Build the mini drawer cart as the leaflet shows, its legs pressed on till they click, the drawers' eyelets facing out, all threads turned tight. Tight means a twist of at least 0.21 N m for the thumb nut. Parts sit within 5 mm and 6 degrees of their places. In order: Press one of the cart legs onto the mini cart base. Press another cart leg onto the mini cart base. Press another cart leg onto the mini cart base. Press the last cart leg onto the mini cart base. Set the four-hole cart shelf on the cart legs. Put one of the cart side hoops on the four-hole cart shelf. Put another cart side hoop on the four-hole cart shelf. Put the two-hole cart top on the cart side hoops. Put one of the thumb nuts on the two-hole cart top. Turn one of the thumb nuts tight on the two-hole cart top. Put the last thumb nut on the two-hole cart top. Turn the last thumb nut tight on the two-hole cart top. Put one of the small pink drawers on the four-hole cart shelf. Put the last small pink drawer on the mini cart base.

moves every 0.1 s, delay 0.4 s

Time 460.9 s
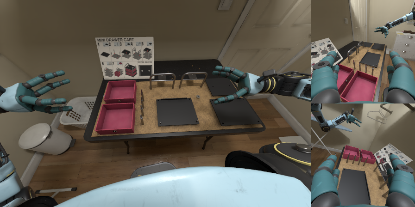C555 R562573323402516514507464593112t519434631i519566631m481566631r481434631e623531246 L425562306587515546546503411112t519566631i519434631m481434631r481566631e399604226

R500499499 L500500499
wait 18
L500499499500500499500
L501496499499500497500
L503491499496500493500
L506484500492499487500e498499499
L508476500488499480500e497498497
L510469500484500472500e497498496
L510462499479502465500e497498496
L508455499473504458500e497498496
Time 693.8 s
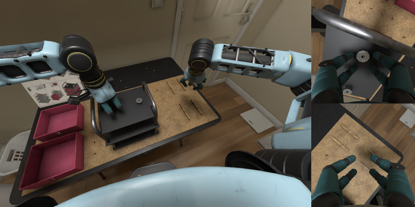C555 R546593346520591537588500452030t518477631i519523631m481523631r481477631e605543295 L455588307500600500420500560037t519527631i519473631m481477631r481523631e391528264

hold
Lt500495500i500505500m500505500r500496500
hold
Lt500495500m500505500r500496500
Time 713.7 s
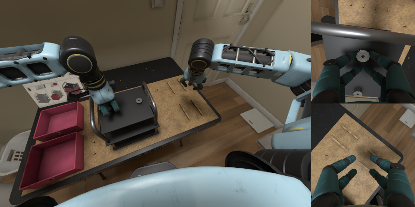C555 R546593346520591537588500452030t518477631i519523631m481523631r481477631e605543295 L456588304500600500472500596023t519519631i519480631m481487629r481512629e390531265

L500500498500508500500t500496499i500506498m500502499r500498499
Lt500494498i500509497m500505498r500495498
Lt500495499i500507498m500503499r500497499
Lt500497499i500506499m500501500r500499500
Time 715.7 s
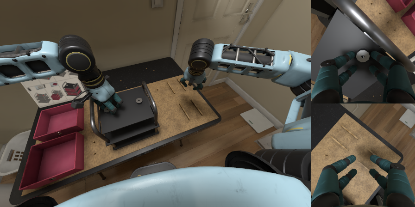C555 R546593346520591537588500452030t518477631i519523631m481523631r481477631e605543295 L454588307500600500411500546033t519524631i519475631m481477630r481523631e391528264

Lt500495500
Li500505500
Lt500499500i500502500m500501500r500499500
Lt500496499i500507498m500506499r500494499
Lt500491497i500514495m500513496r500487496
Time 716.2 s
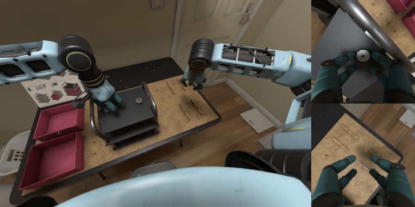C555 R546593346520591537588500452030t518477631i519523631m481523631r481477631e605543295 L454588307500600500411500545030t518522631i519477631m481477630r481523631e391528264

L500499499500503500500t500487495i500520492m500518493r500481493
L502499497500520500500r500485494
L505499495500540500500t500492498i500512497m500503500r500497500
L506499492500559500500t500496499i500507498m500494503r500506503e500505503
L506499490500569500500m500493503r500507503e499505502
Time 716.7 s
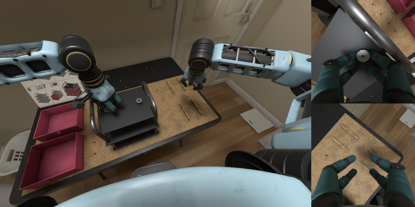C555 R546593346520591537588500452030t518477631i519523631m481523631r481477631e605543295 L454588307500600500411500545022t518519631i519481631m481487629r481514629e391528264

L505499488500574500500t500496499i500507498e498506501
L503499487500575500500i500506498m500496501r500504501e496507499
L501499488500567500500e495507498
L499500490500556500500i500507498m500500501r500501500e496506498
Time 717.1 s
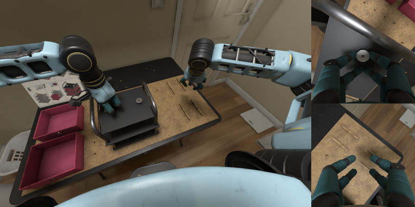C555 R546593346520591537588500452030t518477631i519523631m481523631r481477631e605543295 L456588306500600500437500578022t519519631i519481631m481491628r481509628e391530265

L499500493500537500500t500494498i500509497m500502499r500498499
Lt500493498i500511497m500504499r500496499
Lt500494498i500509497m500502499r500498499
Lt500497500i500506499m500497501r500502501
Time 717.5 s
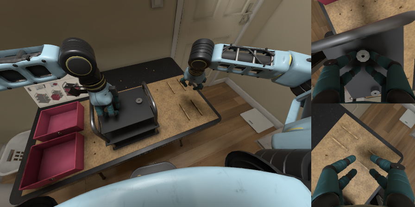C555 R546593346520591537588500452030t518477631i519523631m481523631r481477631e605543295 L457588302500600500509500600022t519519631i519481631m481486629r481514629e390532264

Lr500504501
hold
L499499499501499500500t500497499i500504499m500499500r500501500
L500500501500491500500t500499500i500501500m500501500r500499500
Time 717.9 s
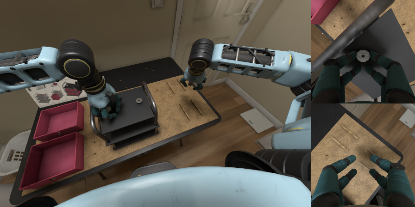C555 R546594346520591537588500452030t518477631i519523631m481523631r481477631e605543295 L456588301500600500533500594022t519519631i519481631m481489628r481511628e390532264

L500500503500479500500t500501500i500499500
L500500506500459500500t500503500i500497500m500498500r500502500
L499500508500442500500t500505500i500495500m500496500r500504500e504494502
L498500510500430500500e504492501
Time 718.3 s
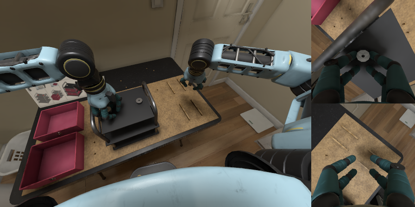C555 R546594346520591537588500452030t518477631i519523631m481523631r481477631e605543295 L456588301500600500532500595023t519519631i519481631m481485629r481514629e390532264

L496500510500425500500t500504500i500496500m500497500r500503500e503491500
L494500509500423500500e501492498
L492500508501426500500e500493497
L493500505501445500500
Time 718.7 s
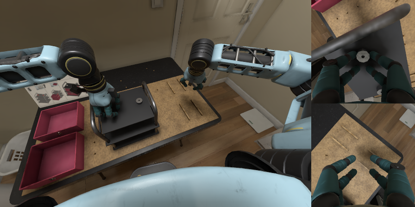C555 R546593346520591537588500452030t518477631i519523631m481523631r481477631e605543295 L456588304500600500489500599029t519523631i519478631m481484629r481516629e391531265

hold
hold
L500500499500496500500
hold
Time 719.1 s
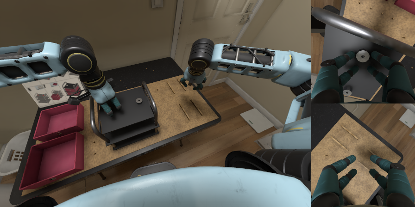C555 R546594346520591537588500452030t518477631i519523631m481523631r481477631e605543295 L455588307500600500420500560035t519525631i519475631m481482629r481518629e391528264

Lt500500499
Lt500495500i500505500m500500502r500501502
hold
Li500505500
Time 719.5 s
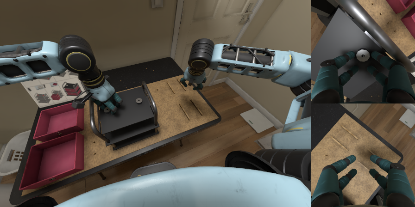C555 R546594346520591537588500452030t518477631i519523631m481523631r481477631e605543295 L454588307500600500411500545034t519525631i519475631m481482629r481518629e391528264

Lt500498499i500504499m500503499r500497499
L500500499500503499500t500492497i500513496m500513496r500487496
L502500497500520500500t500487495i500520492m500520492r500480492
L504499495500540500500t500486495i500522491m500520491r500480491
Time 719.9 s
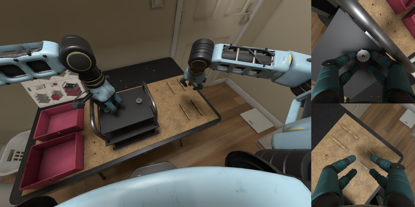C555 R546593346520591537588500452030t518477631i519523631m481523631r481477631e605543295 L454588307500600500411500545026t519521631i519479631m481482631r481519631e391528264

L506499492500559500500t500488496i500518493m500511495r500489495e500505503
L506499490500569500500t500492498i500513496m500502500r500498500e500505502
L505499488500574500500t500494498i500512496m500501500r500499500e499505501
L503499488500575500500t500494499i500511497m500500501r500500501e497507500
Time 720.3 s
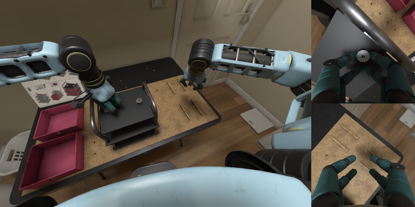C555 R546593346520591537588500452030t518477631i519523631m481523631r481477631e605543295 L455588307500600500419500559022t519519630i519481630m481494627r481506627e391529264

L501499488500568500500t500495499i500509498m500498501r500502501e496507499
L499499490500556500500t500497499i500507498m500496501r500504501e496506498
L499500493500537500500t500498500i500505499m500495502r500505502
L499500496i500504499m500495502r500505502
